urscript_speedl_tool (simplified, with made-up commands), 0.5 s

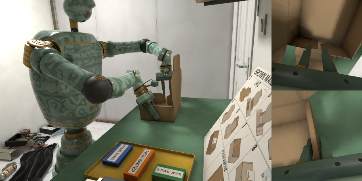R 81 322 823, 50 84 -21, -33 -4 -94, 20. L 166 270 1047, 4 100 -2, -94 5 34, 28. Base. Camera 349, -1 23 97, 100 6 0

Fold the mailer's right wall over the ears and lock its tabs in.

right: speedl(in_tool([0.001, -0.002, 0.003, 0.02, 0.00, 0.00]), a=5)
right: rq_move(234)
left: speedl(in_tool([-0.052, -0.006, -0.077, -0.07, 0.05, -0.16]), a=5)
left: rq_move(197)
set_base([0.000, 0.000, 0.000])
